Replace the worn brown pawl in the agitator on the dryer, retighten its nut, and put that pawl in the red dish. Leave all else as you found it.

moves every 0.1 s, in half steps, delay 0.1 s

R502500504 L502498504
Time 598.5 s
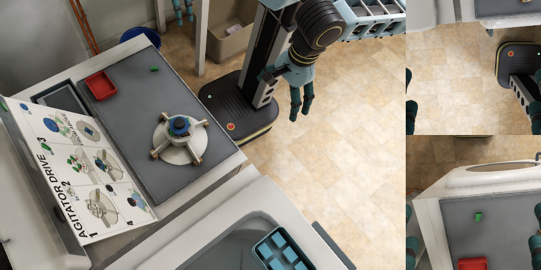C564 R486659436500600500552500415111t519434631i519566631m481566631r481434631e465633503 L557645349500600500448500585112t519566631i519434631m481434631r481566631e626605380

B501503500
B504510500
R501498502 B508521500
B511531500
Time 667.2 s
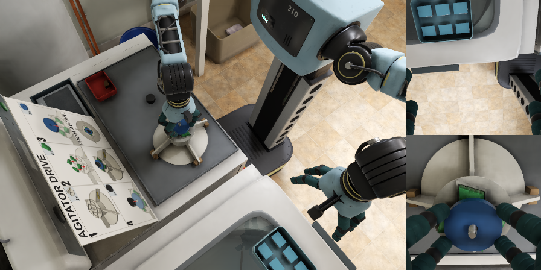C564 R493690349500600500581500559042t519471631i519529631m481529631r481470631e485634426 L571645283500600500448500585112t519566631i519434631m481434631r481566631e639605314

hold
R499500503
hold
hold
R500500504
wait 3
Rt500502500i500496500m500496500r500504500
Rt500501500i500501500m500501500r500501500
R499498503t500498500i500502500m500502500r500498500
R500494504t500499500i500501500m500501500r500499500
R497472508t500497500i500502500m500502500r500497500
R492448515t500499500i500501500m500501500r500499500
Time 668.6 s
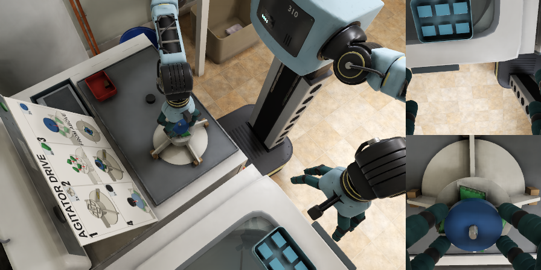C564 R493689349500600500581500559046t519469631i519531631m481531631r481468631e485634426 L571645283500600500448500585112t519566631i519434631m481434631r481566631e639605314

R475430538e481464528
R456430563t500504500i500496500m500496500r500505500e468462555
R440448588i500494499m500494499r500506499
R429474602t500504500i500496500m500496500r500504500
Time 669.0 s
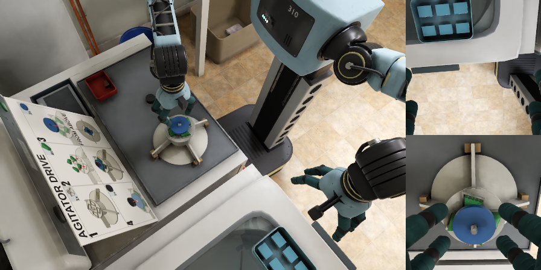C564 R487678357500600499581501559042t519471631i519529631m481529631r481471631e480628434 L571645283500600500448500585112t519566631i519434631m481434631r481566631e639605314

R423504608t500505500i500495500m500496500r500505500
R423528608t500502500m500497500r500504500
R428552601t500507499i500490498m500490498r500511498
R435570592t500502500i500498500m500498500r500503500
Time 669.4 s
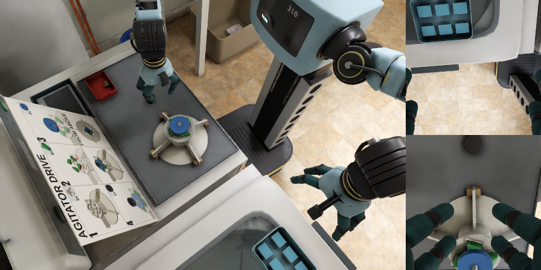C564 R475681374500600499581501559032t519475631i519523630m481524630r481477631e474631451 L571645283500600500448500585112t519566631i519434631m481434631r481566631e639606314

R445588581t500507499i500491498m500492499r500509498e489534574
R455594569t500498501i500503501m500503501r500497501e494532557
R470586547m500503501r500496501
R484568526
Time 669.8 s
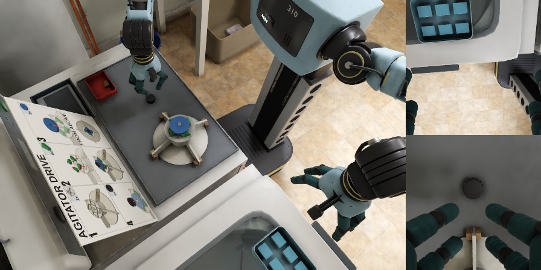C564 R467695385500600500581500559028t519477631i519522630m481522630r481479631e472636462 L571645283500600500448500585112t519566631i519434631m481434631r481566631e639606314

R494542510
hold
hold
hold
